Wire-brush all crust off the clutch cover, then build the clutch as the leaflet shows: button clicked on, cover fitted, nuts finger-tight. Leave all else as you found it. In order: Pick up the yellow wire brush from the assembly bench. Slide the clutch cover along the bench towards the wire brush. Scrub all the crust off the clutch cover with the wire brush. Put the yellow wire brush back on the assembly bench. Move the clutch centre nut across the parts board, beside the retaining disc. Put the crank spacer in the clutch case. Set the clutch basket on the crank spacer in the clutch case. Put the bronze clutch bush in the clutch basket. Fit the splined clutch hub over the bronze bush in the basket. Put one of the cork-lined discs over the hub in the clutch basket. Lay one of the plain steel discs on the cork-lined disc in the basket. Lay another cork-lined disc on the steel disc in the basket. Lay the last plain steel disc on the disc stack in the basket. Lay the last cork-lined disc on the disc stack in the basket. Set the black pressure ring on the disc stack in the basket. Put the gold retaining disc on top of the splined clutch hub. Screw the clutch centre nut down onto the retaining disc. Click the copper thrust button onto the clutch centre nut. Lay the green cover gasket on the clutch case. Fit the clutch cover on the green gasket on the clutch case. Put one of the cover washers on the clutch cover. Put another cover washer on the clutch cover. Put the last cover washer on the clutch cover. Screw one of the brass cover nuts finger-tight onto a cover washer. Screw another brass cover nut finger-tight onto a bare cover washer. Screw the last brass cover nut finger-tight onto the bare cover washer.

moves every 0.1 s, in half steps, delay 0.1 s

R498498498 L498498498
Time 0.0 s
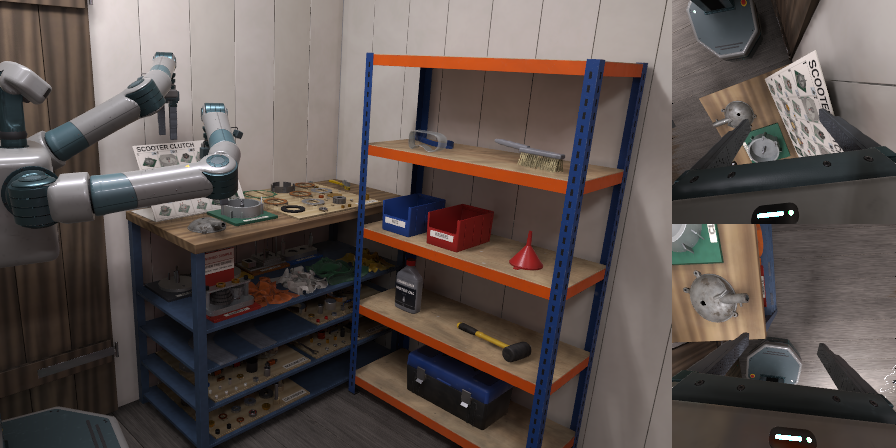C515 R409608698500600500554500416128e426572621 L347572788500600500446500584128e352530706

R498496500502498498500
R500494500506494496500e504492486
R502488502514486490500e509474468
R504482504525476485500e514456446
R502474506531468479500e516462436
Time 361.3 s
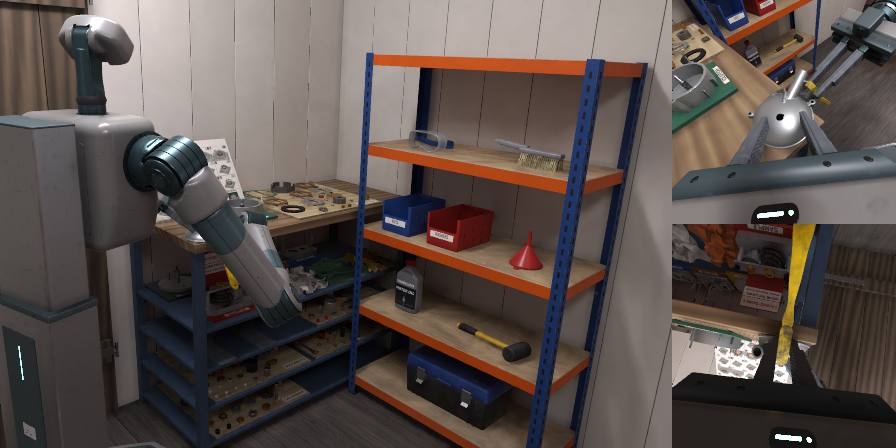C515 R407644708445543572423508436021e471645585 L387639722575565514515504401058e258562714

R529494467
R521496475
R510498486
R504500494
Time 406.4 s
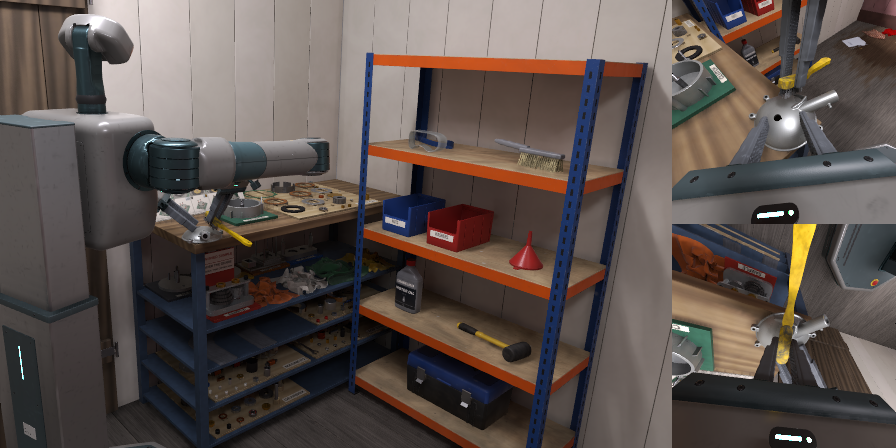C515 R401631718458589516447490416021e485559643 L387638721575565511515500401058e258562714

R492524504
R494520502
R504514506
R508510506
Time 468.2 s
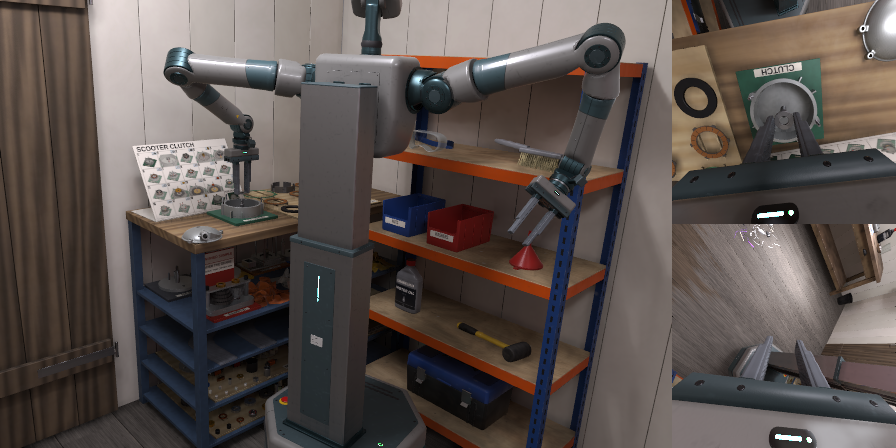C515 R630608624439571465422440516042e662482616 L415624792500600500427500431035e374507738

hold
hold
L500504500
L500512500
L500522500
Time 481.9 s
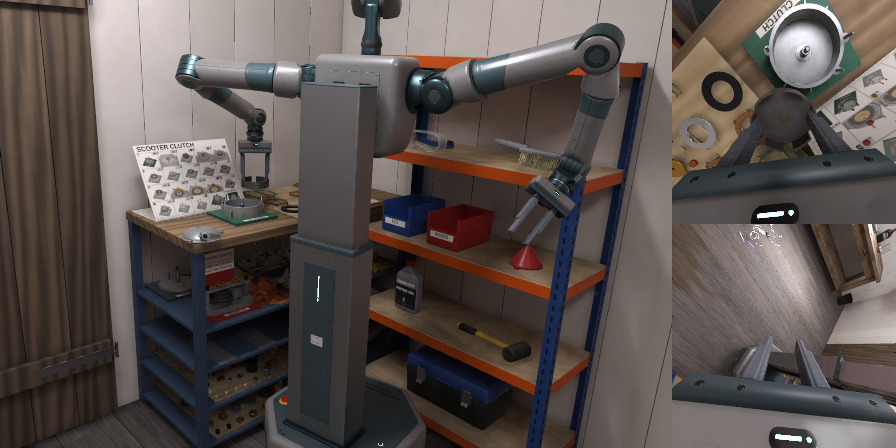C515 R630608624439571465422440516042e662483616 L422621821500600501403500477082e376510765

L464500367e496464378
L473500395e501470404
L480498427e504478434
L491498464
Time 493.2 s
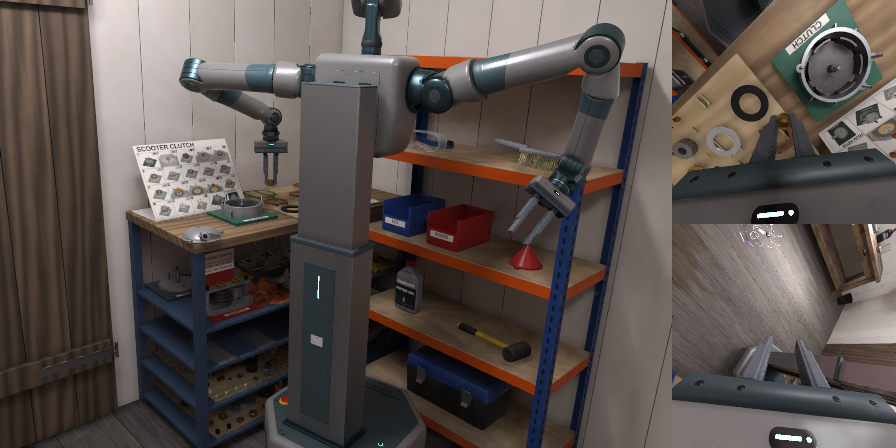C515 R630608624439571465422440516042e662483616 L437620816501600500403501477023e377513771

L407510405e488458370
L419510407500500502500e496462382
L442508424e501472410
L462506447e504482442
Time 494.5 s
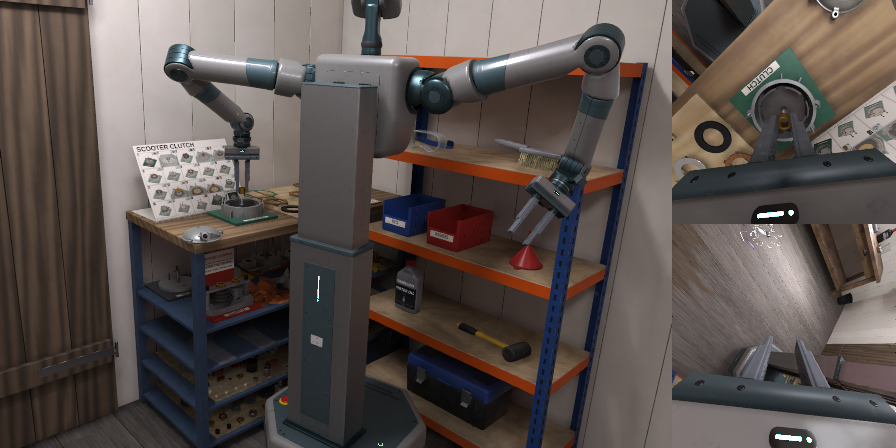C515 R630608624439571465422440516042e662483616 L415623792500600500403500477023e375504739

L500534500
L500542502e496528514
L498546500e497534516
L500548500e497536516
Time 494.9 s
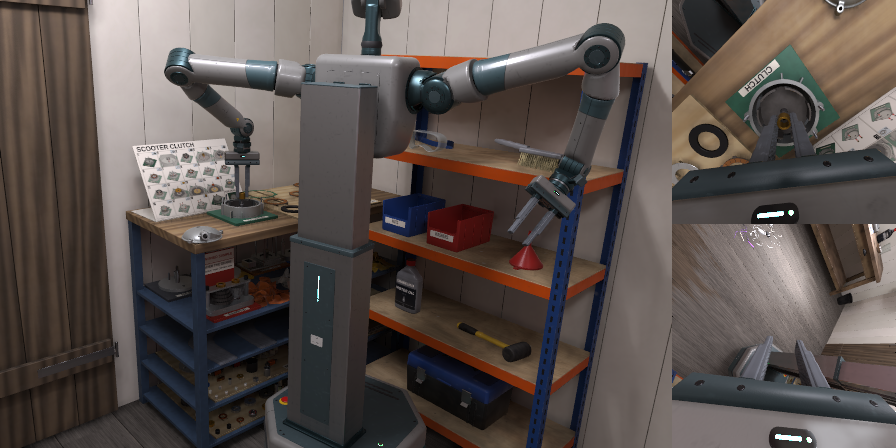C515 R630608624439571465422440516042e662483616 L415629792500600500403500477023e374508741

L500548500e497532518
L500538500e499526516
L500526498e500520510
L500512498
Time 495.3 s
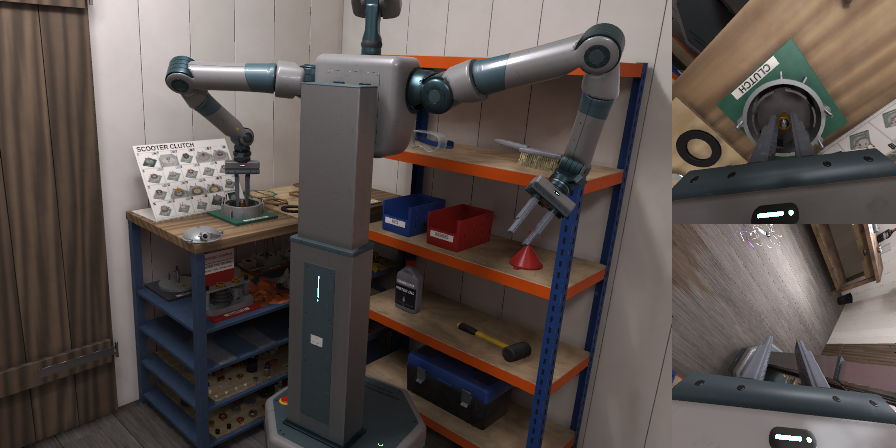C515 R630608624439571465422440516042e662483616 L415637792500600500403500477023e374514744

hold
hold
hold
L500500498500500500515
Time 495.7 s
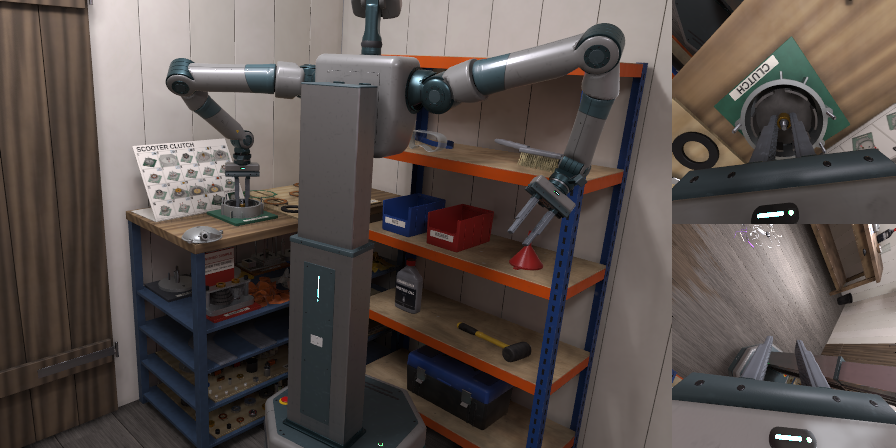C515 R630608624439571465422440516042e662483616 L415639792500600500403500477023e374515745

L500500498498500500509
hold
hold
L500498502
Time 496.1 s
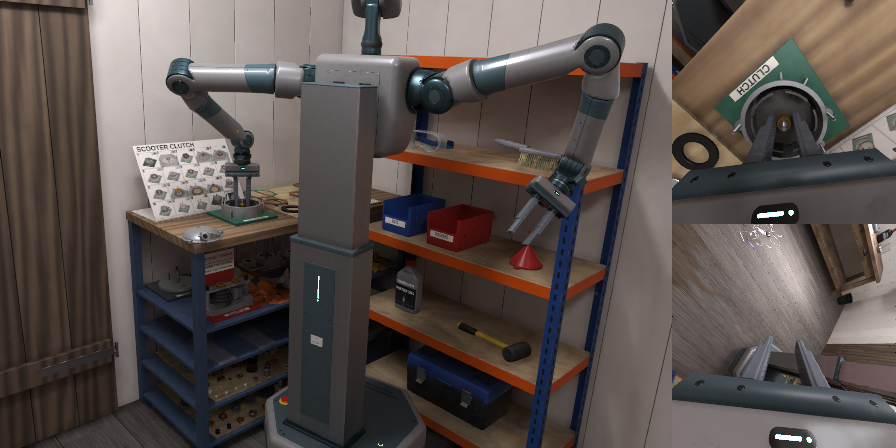C515 R630608624439571465422440516042e662483616 L415639792500600499403499477032e374515745

L500490502
L500480500
L498462498
L498446498e501464474
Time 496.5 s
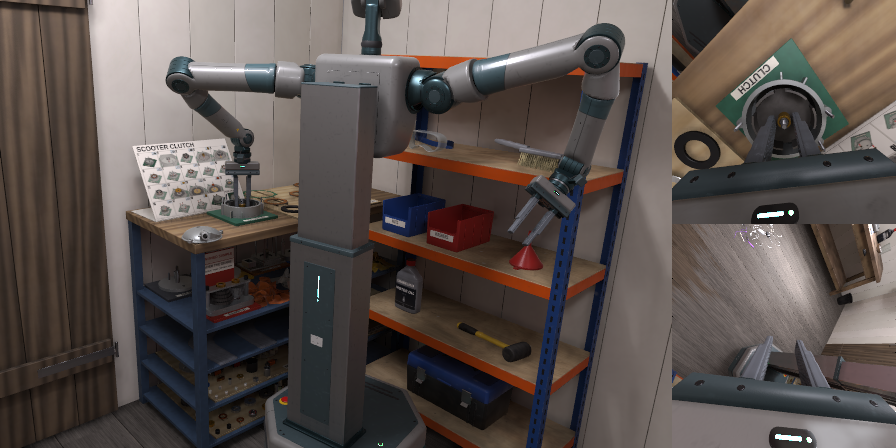C515 R630608624439571465422440516042e662483616 L415637792500600499403500477032e374514745

L500434500
L500434500
L500448500
L500464502500500498540
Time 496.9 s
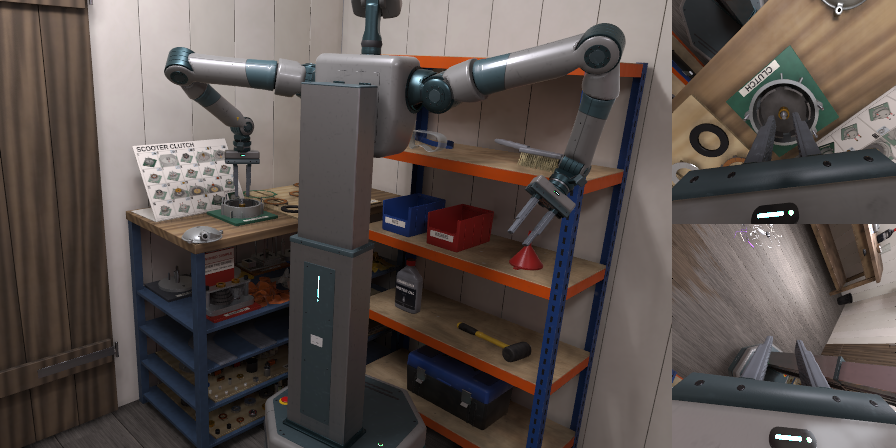C515 R630608624439571465422440516042e662483616 L415625792500600499403499477032e374506741

L508480514
L519490531e499510526
L542494559e496528562
L563492582e499536596
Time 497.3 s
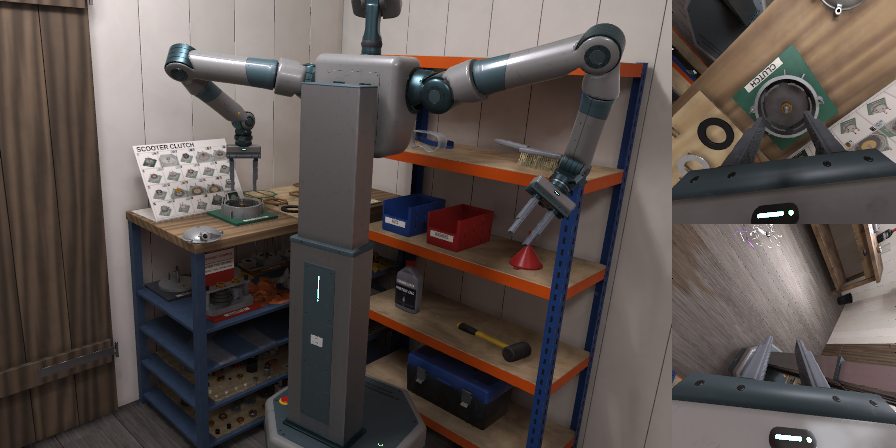C515 R630608624439571465422440516042e662483616 L417622795500600500403500477072e375503741

L583488597e506540624
L597490595e515542639
L607490590e527544645
L613494586502498500500e535538649
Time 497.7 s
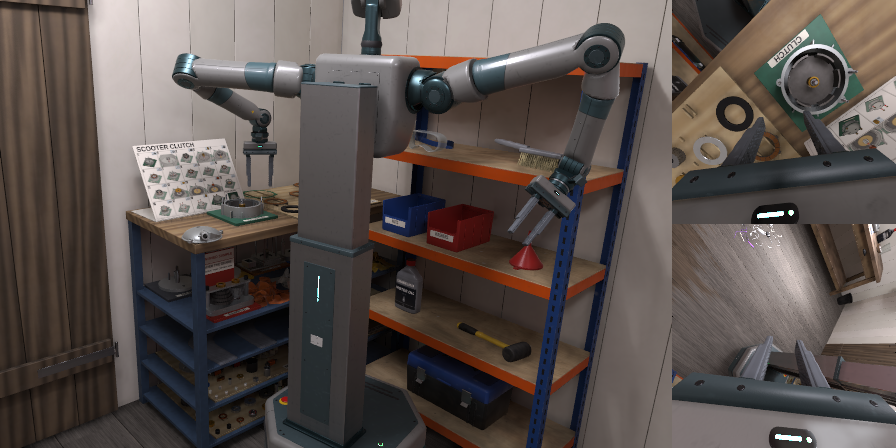C515 R630608624439571465422440516042e662483616 L432620812500600499403500477072e375511761

L613500584e549530652
L611508584e563526652
L609514586500500500500e573522650
L609518588
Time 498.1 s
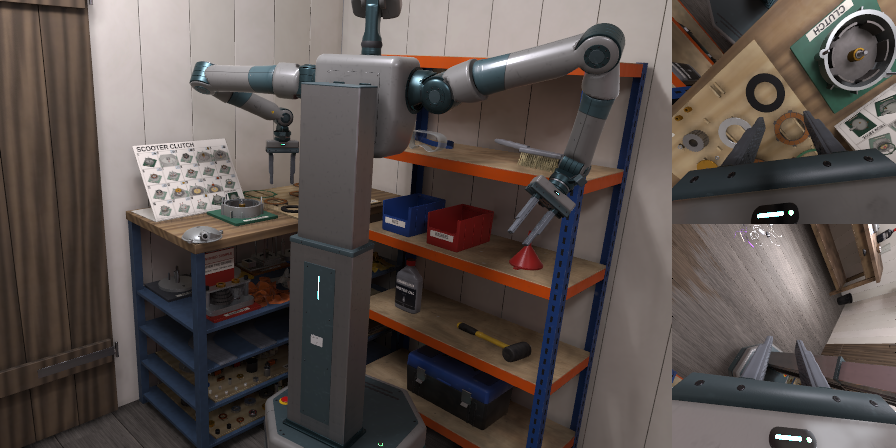C515 R630608624439571465422440516042e662483616 L453621828500600500403500476072e383517789

L609518588
L609520588
L607520586
L609520580502498498500e607510604
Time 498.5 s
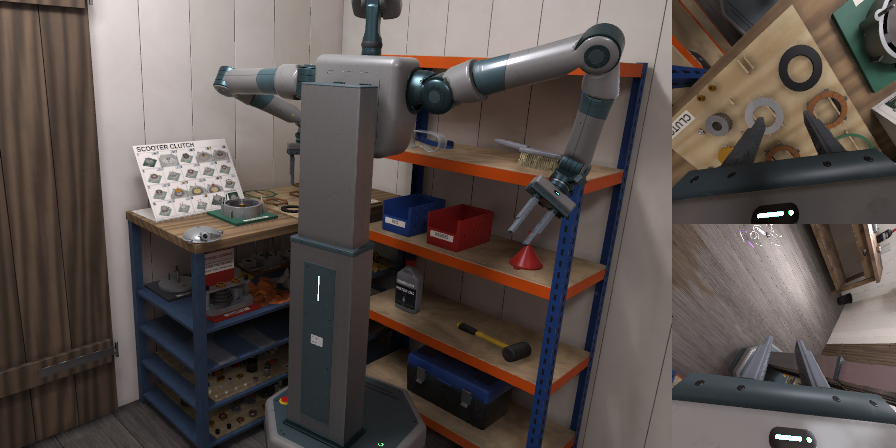C515 R630608625439571464422440516042e662483616 L473624845500600499403499476072e399520815

L614524566
L619528548
L619532524
L616534508
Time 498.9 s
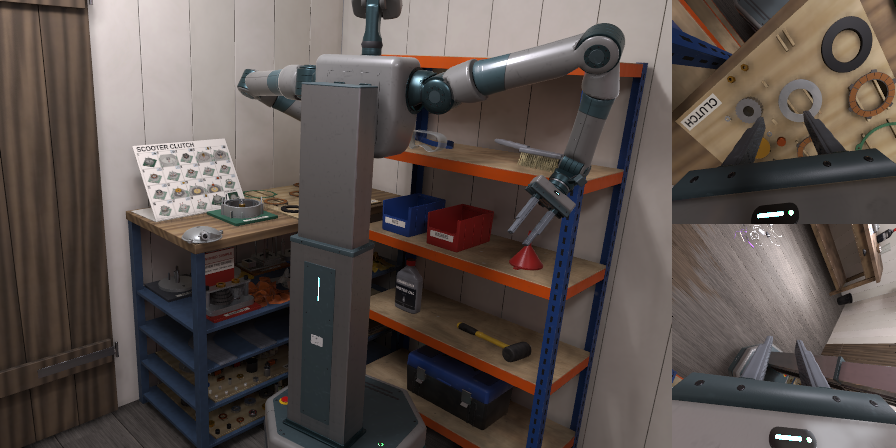C515 R630608625439571465422440516042e662483616 L494629856500600499403500475072e419522833

L592526501
L564520498
L532508499
hold
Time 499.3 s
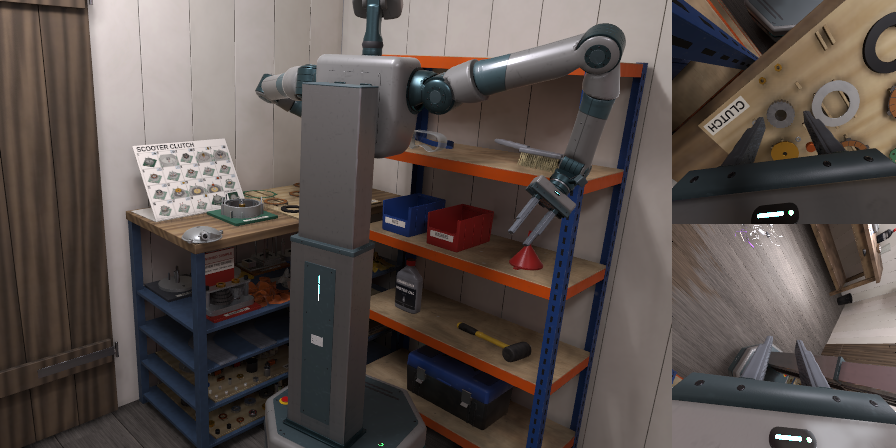C515 R630608624439570465422440516042e661483616 L510634857500600500403500475072e436526842

hold
L498500498500500500500
hold
hold
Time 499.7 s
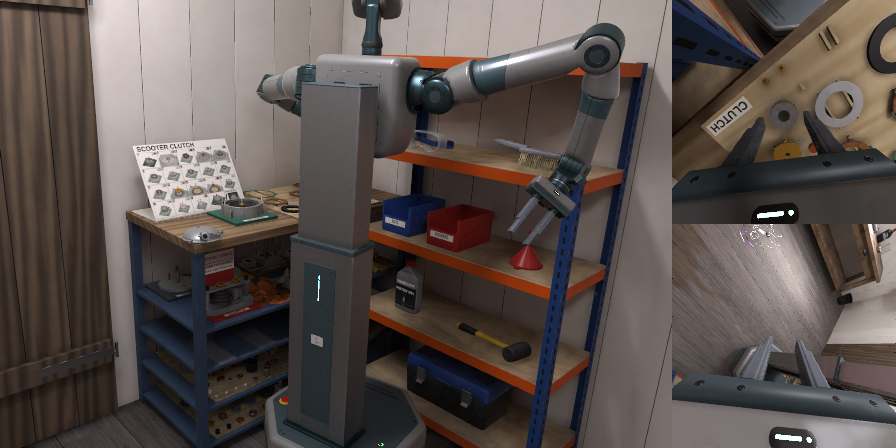C515 R630608624439571465422440516042e661482616 L511635857500600500403500475072e437527843

L498510500
L498524500500502500500
L496540500e514512504
L498546500e516516505
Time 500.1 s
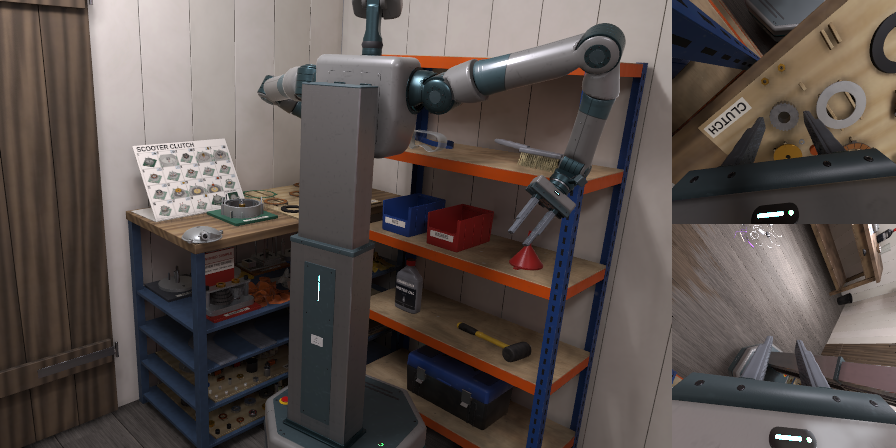C515 R630608624439571465422440516042e661483616 L511638857500600500403500475072e438528843

L498536500e516514505
L500522498
L498508500
hold
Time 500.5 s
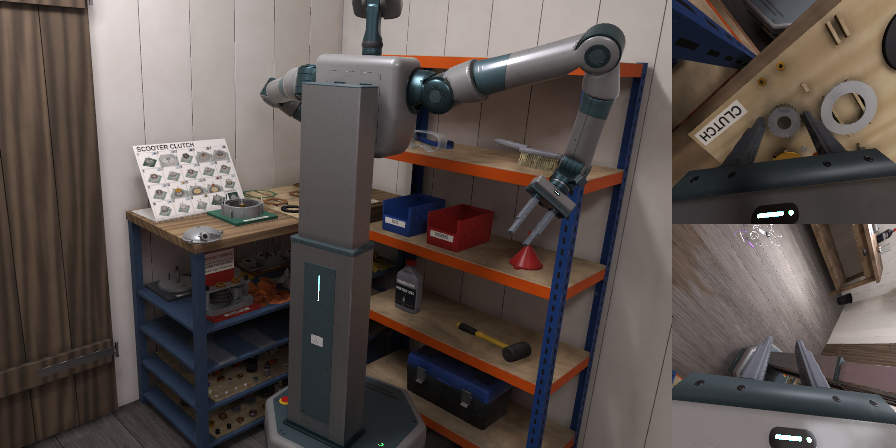C515 R630608624439570465422440516042e662483616 L511644857500600500403500476072e440530844

hold
L498498498500502500460
L498498498500502500460
L500498498500500500460
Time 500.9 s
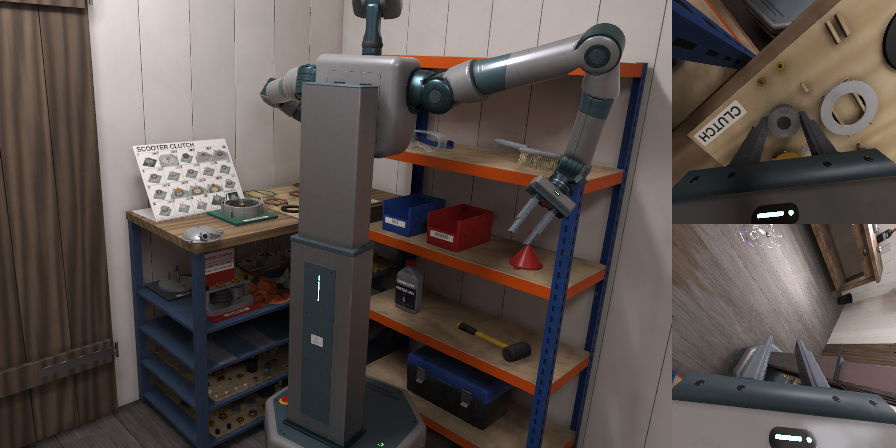C515 R630608624439571465422440516042e662483616 L511644857500600500403500476058e440531844

L500498498500500500490
L500498500500500500490
L498498500500500500490
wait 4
L498490498
L494478498
L480460499
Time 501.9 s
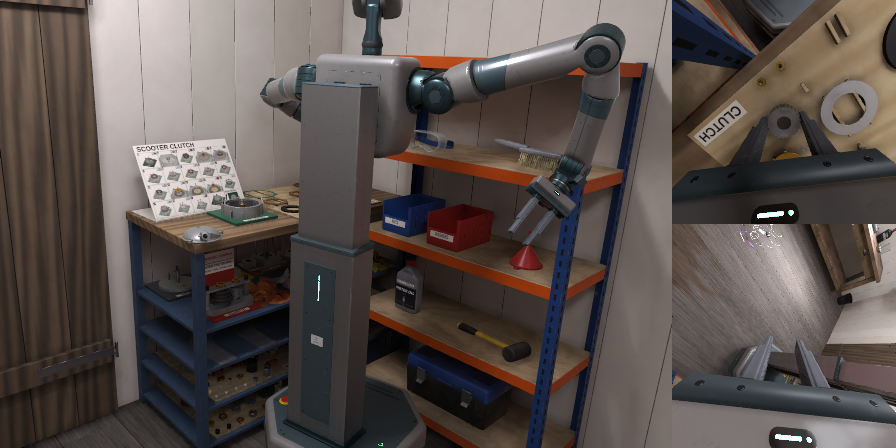C515 R630608624439571465422440516042e662483616 L511644857500600500403500476058e440531844

L458444501
L426434498
L398434495
L382442484
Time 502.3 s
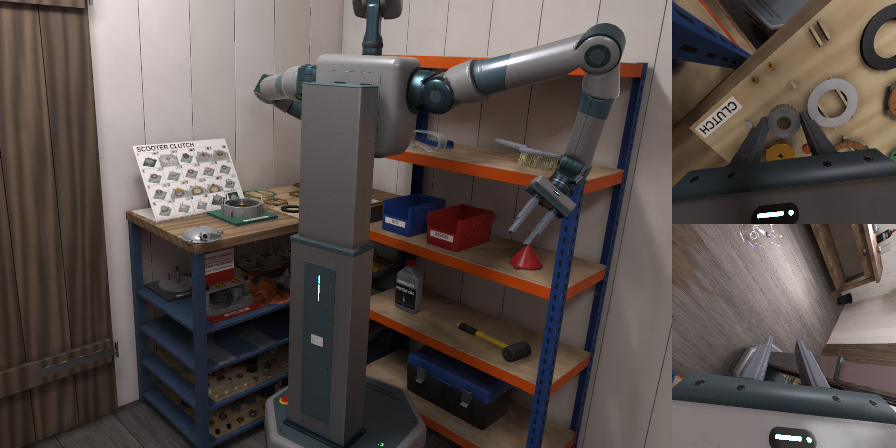C515 R630608625439570465422440516042e662482616 L504635857500600500403500476058e432526840

L379452470
L384462446
L386470428
L391474416
